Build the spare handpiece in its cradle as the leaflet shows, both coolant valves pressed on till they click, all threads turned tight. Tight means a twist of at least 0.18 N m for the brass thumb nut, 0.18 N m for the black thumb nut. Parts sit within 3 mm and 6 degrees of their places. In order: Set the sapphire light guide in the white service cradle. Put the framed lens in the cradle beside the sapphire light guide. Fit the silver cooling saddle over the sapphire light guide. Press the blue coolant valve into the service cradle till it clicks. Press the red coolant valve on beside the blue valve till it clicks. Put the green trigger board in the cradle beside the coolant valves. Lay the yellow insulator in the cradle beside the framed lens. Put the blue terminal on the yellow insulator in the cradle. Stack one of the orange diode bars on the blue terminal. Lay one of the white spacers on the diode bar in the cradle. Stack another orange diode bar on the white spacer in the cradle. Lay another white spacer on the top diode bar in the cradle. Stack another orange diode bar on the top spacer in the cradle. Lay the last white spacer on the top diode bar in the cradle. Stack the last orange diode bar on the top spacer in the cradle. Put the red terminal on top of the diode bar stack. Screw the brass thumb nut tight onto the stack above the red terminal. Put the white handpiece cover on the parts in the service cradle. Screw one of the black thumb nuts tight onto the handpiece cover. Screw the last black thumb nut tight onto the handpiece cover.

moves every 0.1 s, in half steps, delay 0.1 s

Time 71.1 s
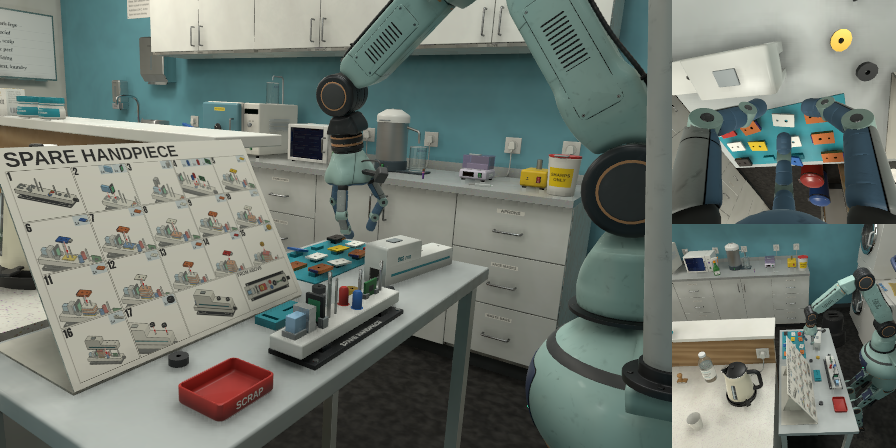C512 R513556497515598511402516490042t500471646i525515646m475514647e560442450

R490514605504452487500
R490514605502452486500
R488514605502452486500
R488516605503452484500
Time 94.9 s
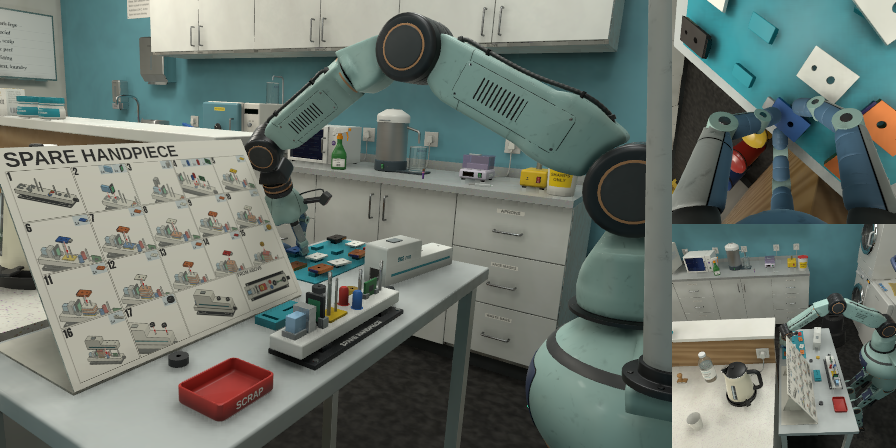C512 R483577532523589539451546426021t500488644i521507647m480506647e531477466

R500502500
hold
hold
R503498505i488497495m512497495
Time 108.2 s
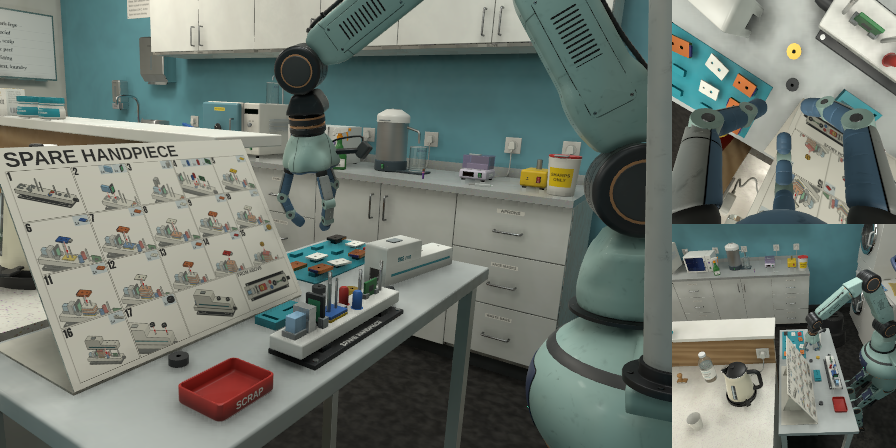C512 R494548477512598516446519418042t500471646i525514646m475514647e556441441

R454502595490500507500
R451502590491502510500
R451506588491502510500
R452518586491500508500
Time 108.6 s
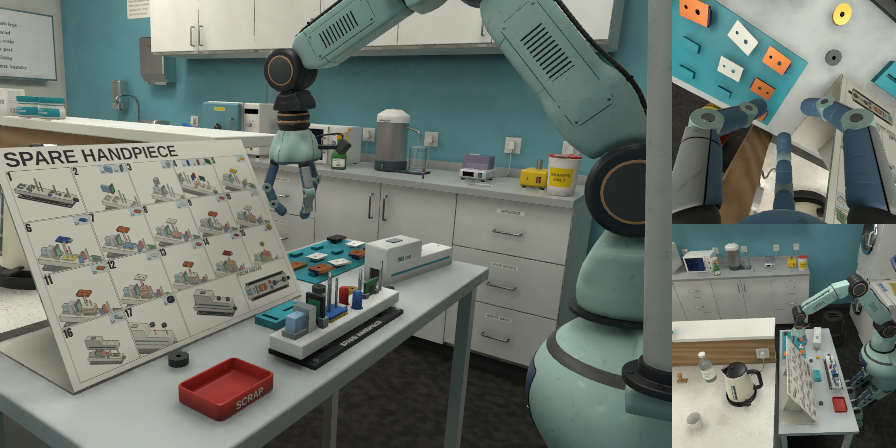C512 R484548498506600507444509418042t500471646i525514646m475514647e548450452

R455540576491500508500
R464566558494500507500
R479580536
R491584516499500502500
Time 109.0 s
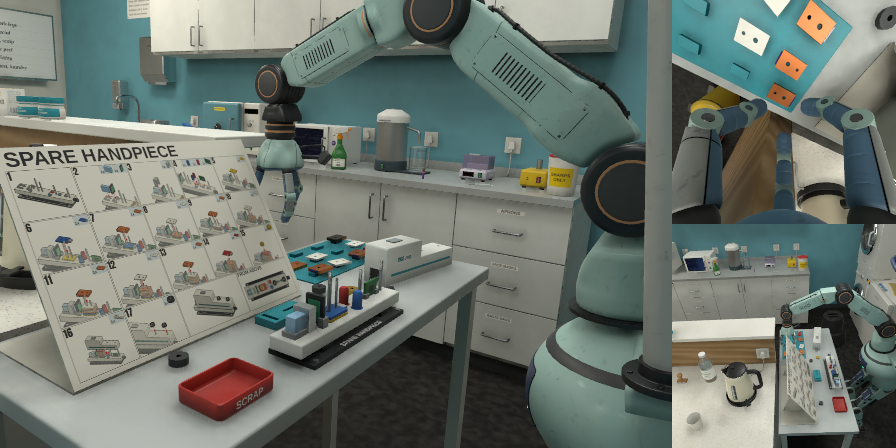C512 R474557514501600500444501417042t500471646i525514646m475514647e540465465

R497572503
R498550499
R501526498
R500510500
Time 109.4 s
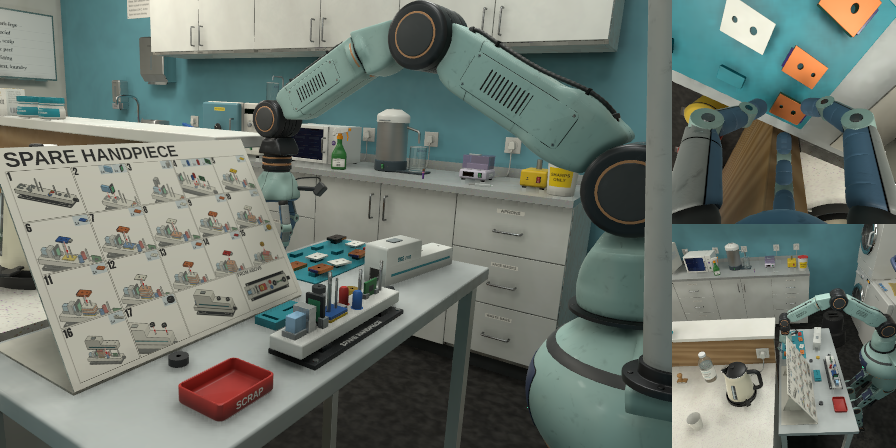C512 R473572516501600500444500417042t500471646i525514646m475514647e536473468

hold
hold
R499506498
R497514497
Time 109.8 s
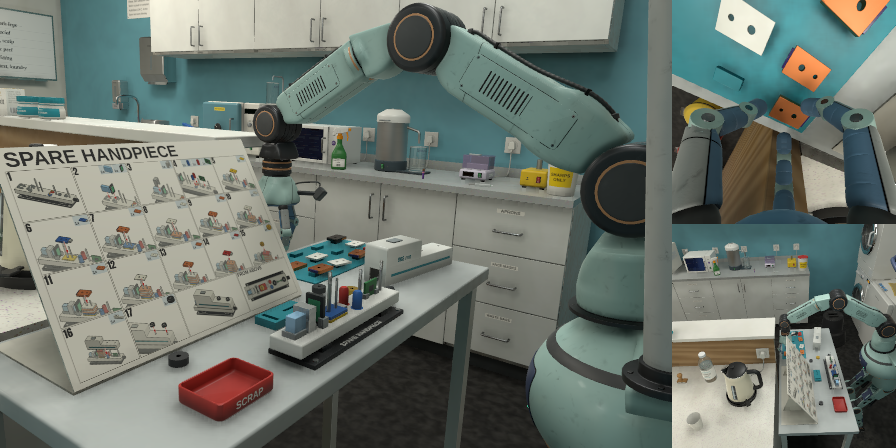C512 R473573516500600500444500417042t500471646i525514646m475514647e535473469

R497522497
R497524497499500502500
R498516499
R500506500
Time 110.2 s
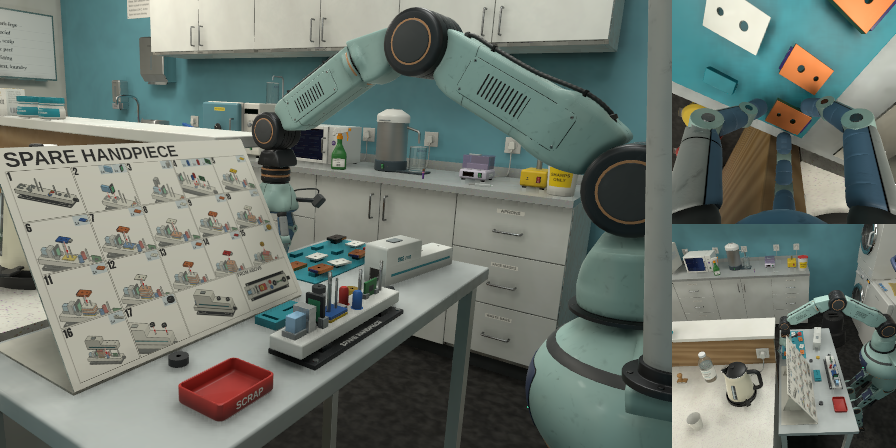C512 R473577515500600500444500417042t500471646i525514646m475514647e534475469

R500502500
Rt500505500i496498500m505497500
hold
Ri496498500m505497500
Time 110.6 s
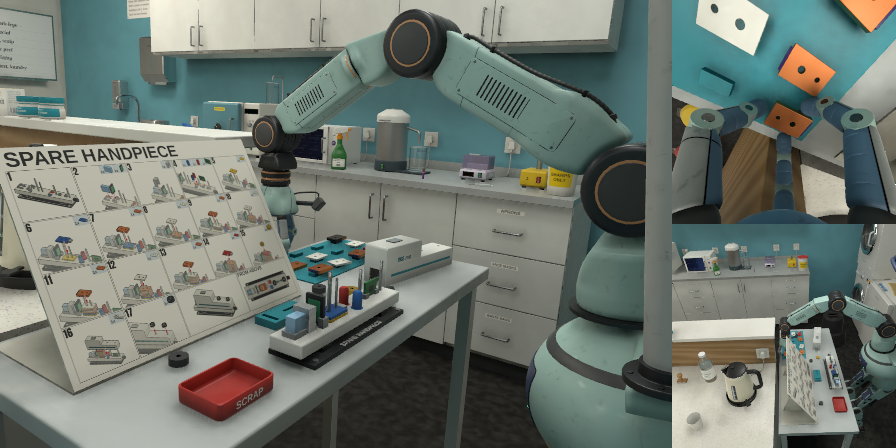C512 R473578515500600500444500417040t500472646i525514646m475514647e534475469

Rt500505500i496498500m504497500
Rt500502499i497499499m504498498
Rt500505498i493496497m508496496
Rt500505497i491495496m509495495
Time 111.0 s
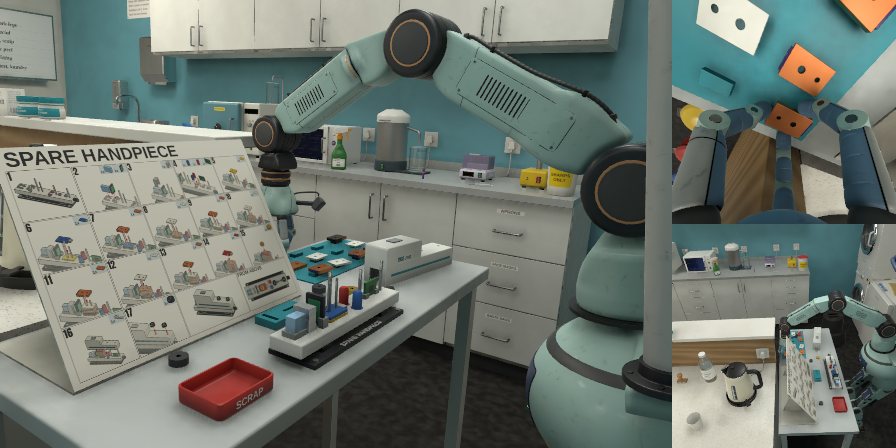C512 R473578515500600500444500417032t500476647i522512647m479512647e534475469

hold
Rm508497497
hold
hold
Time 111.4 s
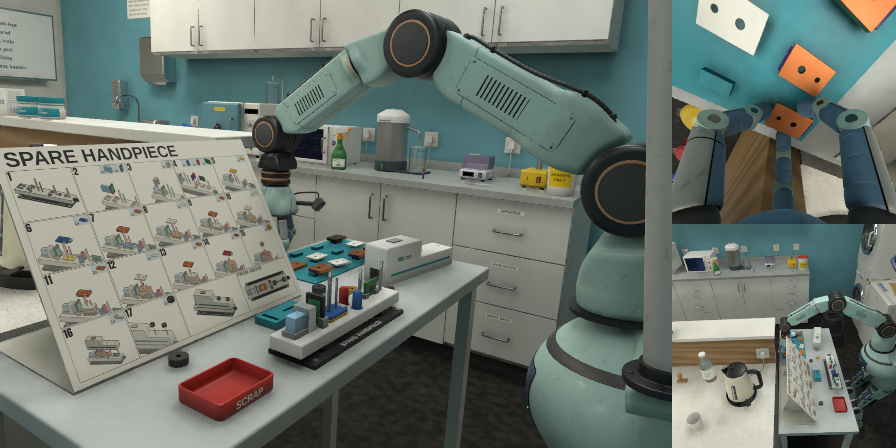C512 R473578515500600500444500417031t500477646i522511646m480511646e534475469

R500488500
R500472500
R502448501
R502428501
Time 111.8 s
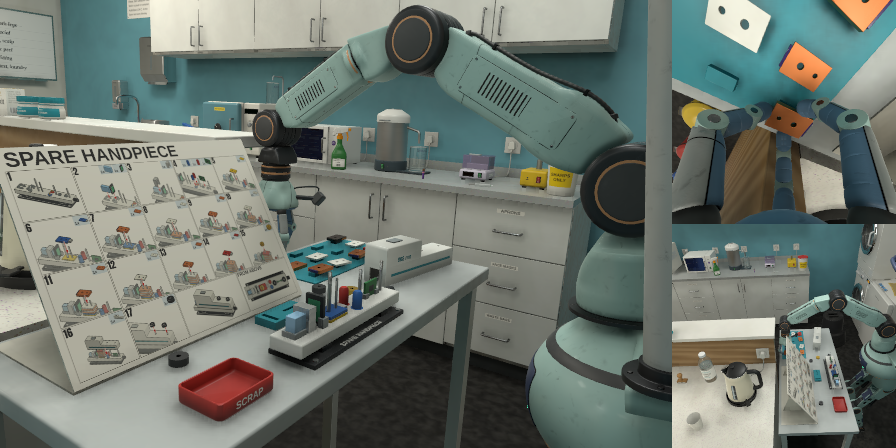C512 R473574515500600500444500417031t500477646i522511646m480511646e535474469

R500408500
R501400498
R501394496
R502396492
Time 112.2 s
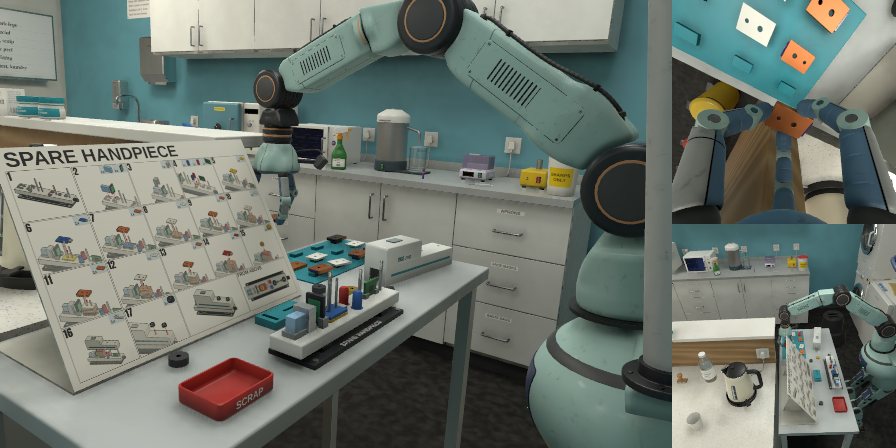C512 R473554515499600500444500417031t500477646i522511646m480511646e539467466

R510408474t500504499i490497496
R518426453
R525454428499500498500
R532478411
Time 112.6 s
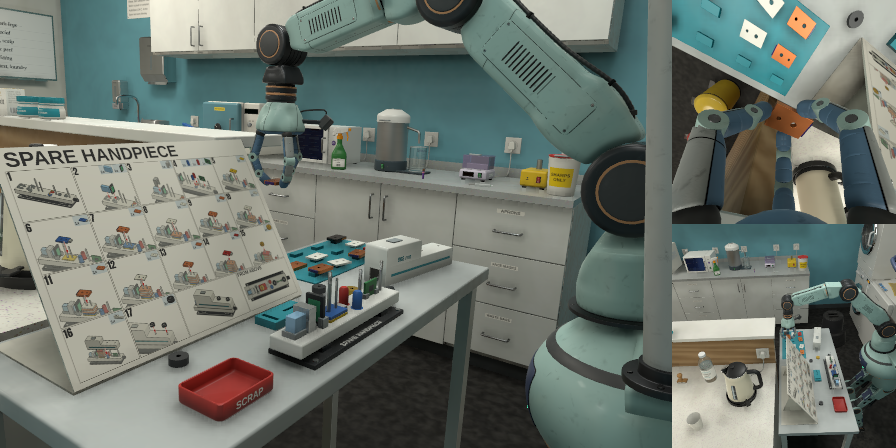C512 R475537510499600500444500417031t500477646i521512646m480511646e544457460

R534498404
R535508402
R534512404
R534510404
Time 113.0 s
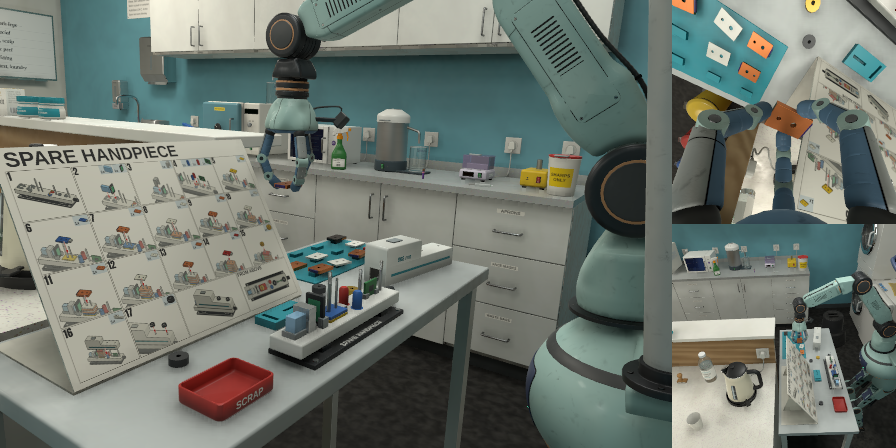C512 R482535489500600500444500417031t500477646i521512646m480511646e553445449

R535510402496502499500
R535512402
R535512402
R534510404m509498497
